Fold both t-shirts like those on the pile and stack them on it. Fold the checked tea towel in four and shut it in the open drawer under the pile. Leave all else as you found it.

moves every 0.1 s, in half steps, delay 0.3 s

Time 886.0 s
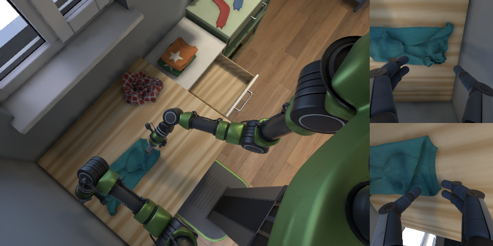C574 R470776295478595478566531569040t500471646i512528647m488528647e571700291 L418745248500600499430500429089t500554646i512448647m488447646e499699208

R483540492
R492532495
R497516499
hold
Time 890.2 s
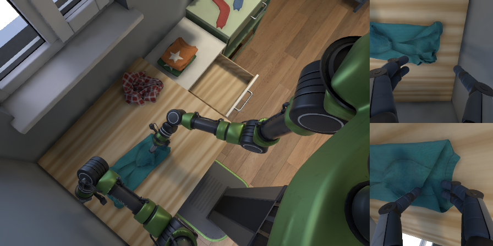C574 R474783298478595478566531569038t500471646i512527647m488527646e570700291 L418745248500600499430500429089t500554646i512448647m488447646e499699208

R523504507i500505500
hold
Rm500506501
hold
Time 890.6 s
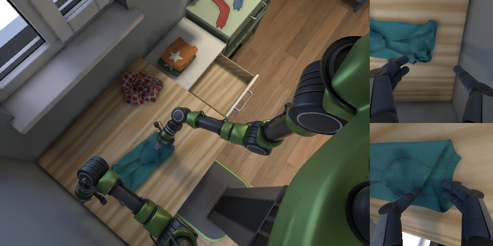C574 R479783300478595478566531569039t500471646i512527647m488527646e574700290 L418745248500600499430500429089t500554646i512448647m488447646e499699208

Ri500504501
hold
R502486499 L509500506t500492500i500507500m500509500
R499454503 L520500516500504500500t500489500i500511500m500512500
R493426507499504498500i500502501m500505501 L534502528501506502500t500489500m500512500
R484416512501510494500i500498500m500498500 L543502535501510502500t500489500i500511500m500512500
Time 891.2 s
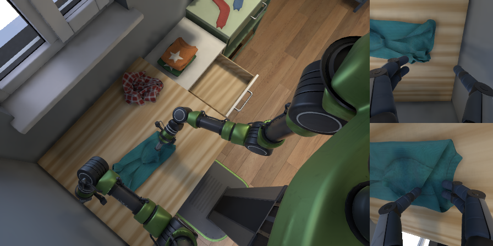C574 R480783300478595478566531569040t500471646i512529646m488528646e575700289 L418745248500600499430500429089t500554646i512448647m488447646e499699208

R473422521504518491500i500497499m500496499 L549502540502510499500t500488500i500511500m500512500
R462430533504524488500i500496499m500495499 L550504546502512499500t500488500i500512500m500512500
R449436546505530485500 L554506549502512499500t500499499i500501499m500501500
R438442555505532482500 L555506550500514500500t500492498i500507498m500506499
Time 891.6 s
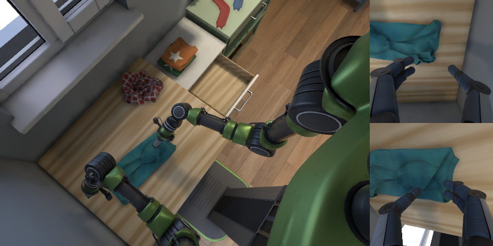C574 R478772301479596479569529566043t500471646i512531647m488532647e577700288 L424746253499600500427499431063t500541646i512460647m488461646e501700208

R430446558507532484500 L558504551500514500500t500496500i500504500m500503500
R426452558507532484500 L559504553500514500500t500493499i500506499m500506499
R425458554509532485500 L559504553502512499500t500484496i500513498m500513498
R425464549509532485500 L558504551502512499500t500498500i500502500m500501500
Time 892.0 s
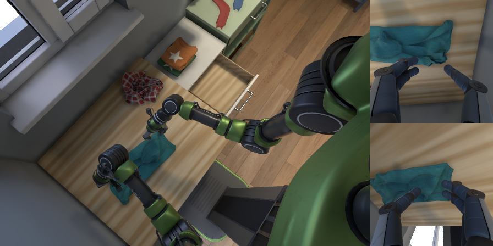C574 R469761310486598485582520554040t500471646i512528646m488529647e571700291 L433747261500600500422500437047t500532645i512468646m488469646e503700207

R426470544510530486500 L554504549502512499500t500491498i500507499m500507499
R426476539511528488500 L552504545502512499500t500508503i500495502m500495502
R430480535510526489500 L547504541502510499500m500496501
R436484530509522492500 L542504537502510499500
